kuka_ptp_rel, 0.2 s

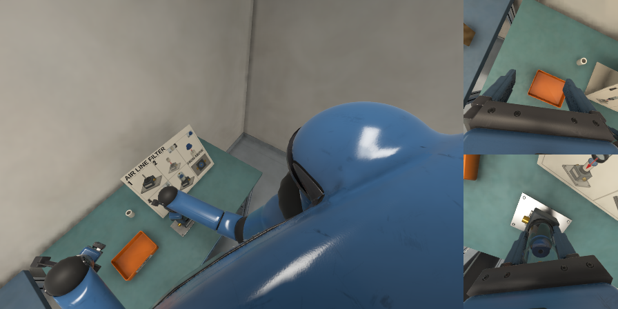R joints -27 7 91 0 -97 153, 437 -38 933, 0 0 -100, 80 -60 0, 49. L joints 3 -10 131 -12 -94 -159, 442 282 1086, 44 23 -87, 47 -88 0, 94. Torso joints 845. Base. Camera 86 -48 1763, 46 -39 -80, -65 -76 0

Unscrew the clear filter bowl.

R: PTP_REL {A1 -0.05, A2 -0.06, A3 0.09, A4 -0.06, A5 0.06, A6 -23.59}
R: GRIP(39.0)
